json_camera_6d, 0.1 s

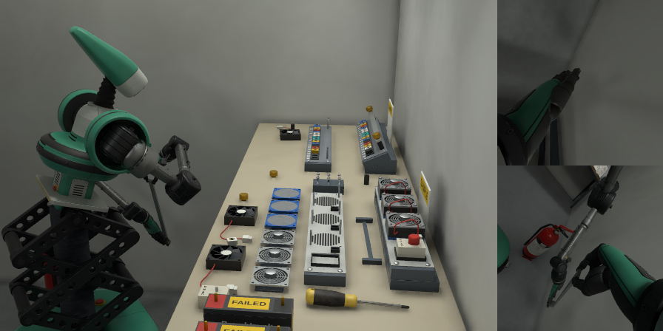R -394 60 2474, -12 82 56, -94 -27 19, 4, tips 16 33 124, 16 60 125, 7 45 63, -10 43 56, -22 42 51. L -386 243 2756, 57 -24 79, -5 -96 -26, 30, tips 55 -104 74, 27 -143 97, 4 -154 100, -17 -145 98, -40 -123 85. Base. Camera 1509, -1 -95 -31
{"right": {"position": [-0.394, 0.060, 2.474], "rotation": [-0.307, 0.504, -0.807, -0.944, -0.266, 0.193], "gripper": 0.004, "thumb": [0.016, 0.033, 0.124], "index": [0.016, 0.060, 0.125], "middle": [0.007, 0.045, 0.063], "ring": [-0.010, 0.043, 0.056], "little": [-0.022, 0.042, 0.051]}, "left": {"position": [-0.386, 0.243, 2.756], "rotation": [-0.822, -0.111, 0.558, -0.046, -0.964, -0.261], "gripper": 0.030, "thumb": [0.055, -0.104, 0.074], "index": [0.027, -0.143, 0.097], "middle": [0.004, -0.154, 0.100], "ring": [-0.017, -0.145, 0.098], "little": [-0.040, -0.123, 0.085]}, "base": [0.000, 0.000, 0.000]}

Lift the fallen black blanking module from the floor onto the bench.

{"right": {"position": [-0.394, 0.057, 2.473], "rotation": [-0.307, 0.505, -0.807, -0.945, -0.266, 0.192], "gripper": 0.000, "thumb": [0.019, 0.058, 0.114], "index": [0.020, 0.034, 0.113], "middle": [0.007, 0.045, 0.063], "ring": [-0.011, 0.042, 0.056], "little": [-0.022, 0.042, 0.050]}, "left": {"position": [-0.386, 0.240, 2.755], "rotation": [-0.822, -0.111, 0.558, -0.047, -0.964, -0.261], "gripper": 0.030, "thumb": [0.056, -0.104, 0.074], "index": [0.027, -0.144, 0.097], "middle": [0.005, -0.153, 0.102], "ring": [-0.017, -0.145, 0.098], "little": [-0.040, -0.123, 0.085]}, "base": [0.000, 0.000, 0.000]}
